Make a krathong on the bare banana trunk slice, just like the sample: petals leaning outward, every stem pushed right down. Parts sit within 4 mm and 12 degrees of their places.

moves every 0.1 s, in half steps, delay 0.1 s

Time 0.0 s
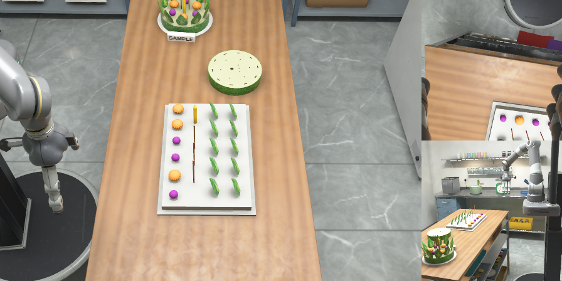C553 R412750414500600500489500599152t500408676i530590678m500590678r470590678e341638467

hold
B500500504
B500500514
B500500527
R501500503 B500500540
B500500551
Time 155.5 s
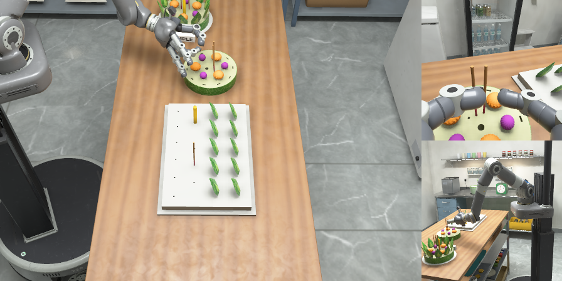C553 R498784568591531472471499404012t500481658i530616665m500517660r470622659e398669584

R493482471505462524500i500506495e527418376
R493482471504466526500e511428382
R493482471503468528500e496434393
R495478467501474531500i500505496
R495476458498484539500i500505496
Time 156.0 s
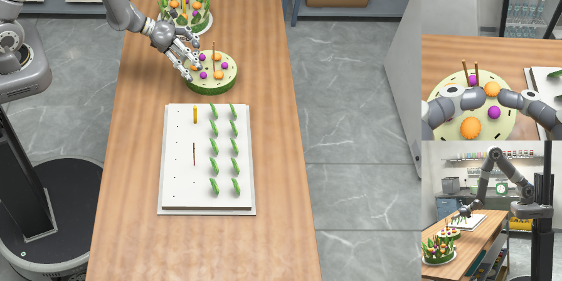C553 R495780562587550500500499400012t500481658i530618663m500517660r470622659e400653560

R494472455497490540500i500505496
R495470458497496540500i500504496
R496474456494498541500
R497474457494498543500
R498474455495500544500
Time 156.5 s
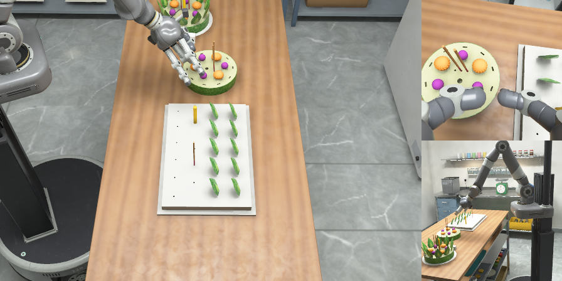C553 R492774550560580504509498400012t500481658i530624658m500517660r470622659e389641540

R498474455494494543500
R499478458493480541500
R502482461492468536500
R503486464491460533500
R501488468490460531500
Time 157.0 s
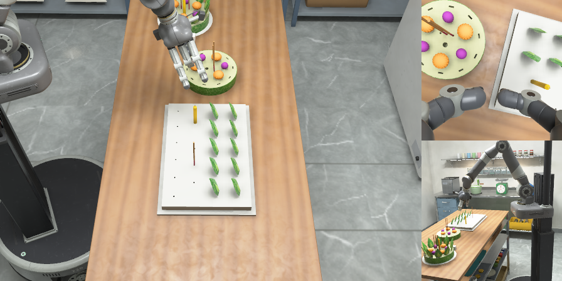C553 R489769538526596504527496404012t500481658i530624657m500517660r470622659e394642533

R501492468489464530500
R501498470488472527500
R501506478489484519500
R502508490493494510500
hold
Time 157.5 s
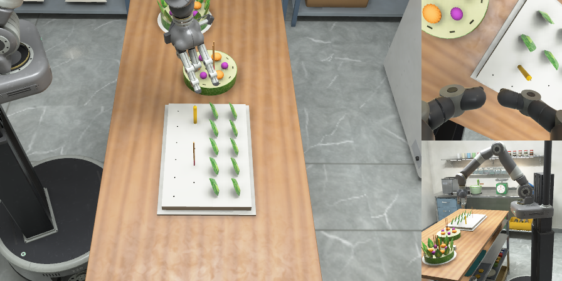C553 R488769530503600498551496414012t500481658i530624657m500517660r470622659e403647533

R501502498499500502500
hold
R502500501
Rt500498502m500502502
Rt500484513m500516512
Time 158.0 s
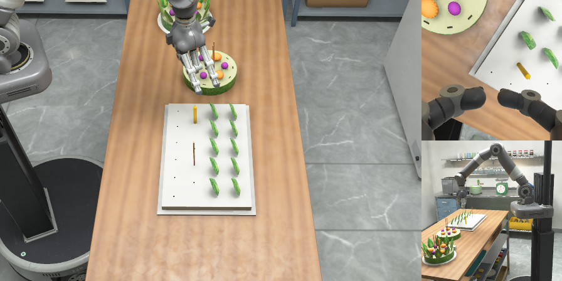C553 R488769530502600497551497414012t500481658i530624657m500517660r470622659e403647534

Rt500461521m500542520
Rt500442518m500556516
Rt500441506m500551506
Rt500462498m500534498
Rt500479495m500518497
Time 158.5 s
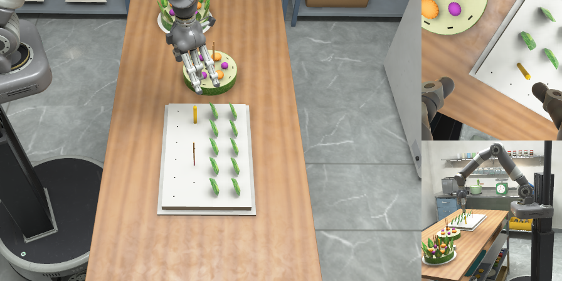C553 R488769530502600497551497414134t500421680i530624657m500578681r470622659e403647534

hold
hold
R500498500t500505499m500493499r500503498
R500496500t500511500m500489500
R499494497500498500500t500511500m500489500
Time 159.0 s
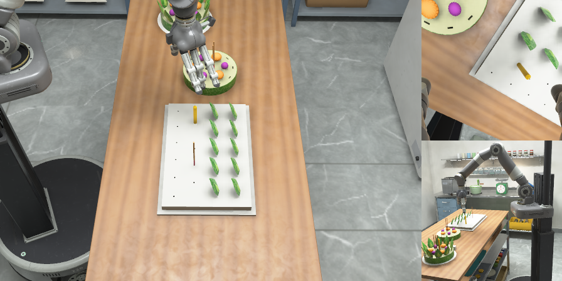C553 R488769530502600497551497414149t500412676i530624657m500585679r470623658e403647534

R501492494t500510499m500489499
R500492489499496502500t500507499m500489499
R502492486499494502500t500506500m500489500
R502494481499494502500t500506500m500488500
R502494477497492501500t500507500m500487500
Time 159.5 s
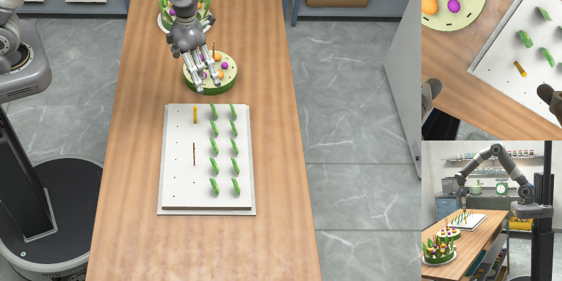C553 R488767527501600497555497416118t500425676i530624657m500567678r470625657e403647532

R502494472497490501500t500508500m500488500
R504494471497488501500t500508499m500488500
R503496469497488501500t500509499m500488500
R502498466497488503500t500509500m500488500
R503498464497486503500t500509500m500488500
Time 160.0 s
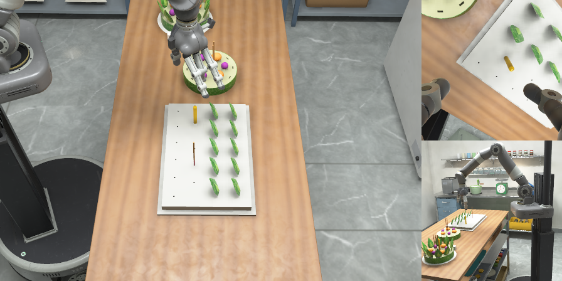C553 R489766519501600495563495423088t500436676i530624657m500548678r470625657e404647530

R503498464497486503500t500510500m500488500
R503500464497488501500t500510500m500488500
R503500464497488501500t500510500m500488500
R503500464497486503500t500512500m500488500
R505502465497486503500t500512500m500489500
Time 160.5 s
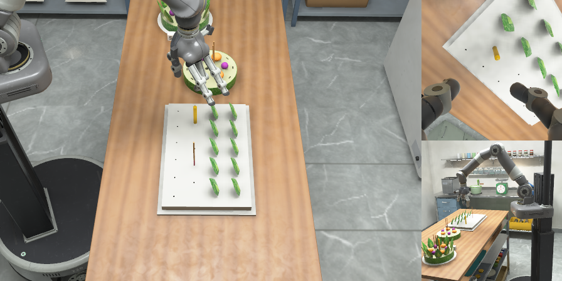C553 R490765509499600492573495432057t500450676i530624657m500530678r470625657e405648526

R504502467497486501500t500512500m500495500
R502502466496486500500t500512500m500496500
R501500463496488500500t500512500
R503502464497488501500t500512500
R505502465497486501500t500505500
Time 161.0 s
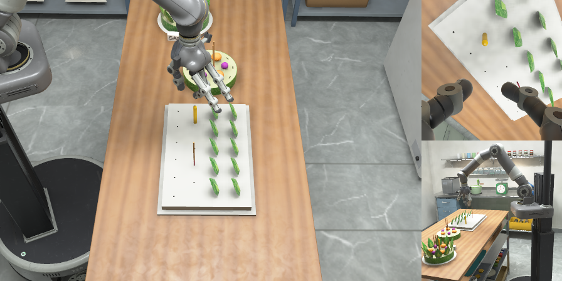C553 R491766499499599489581494442031t500467676i530624657m500522678r470625657e407649523

R503502464496486500500t500502499i500498502m500494498r500498502
R503502464496488500500t500503500i500501500m500500501r500501500
R502504466497488503500t500505500m500501500
R503506464497486503500
R503506464496486500500t500501500m500500499r500499501
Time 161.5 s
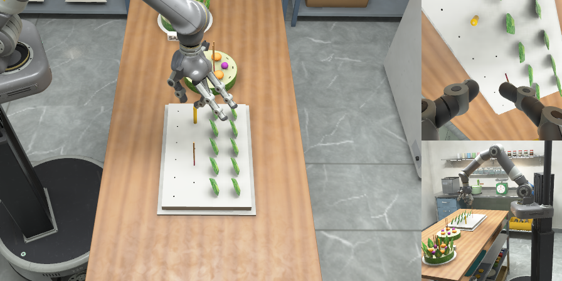C553 R492767489499599486588494453023t500473676i530625657m500521678r470625657e409650520

R502504466496486498500t500502499i500499501m500494498r500498501
R502504466496488500500t500502500i500501499m500501500r500501499
R503506464496488500500m500502501
R503506464496486500500
R503506464496486500500i500502498
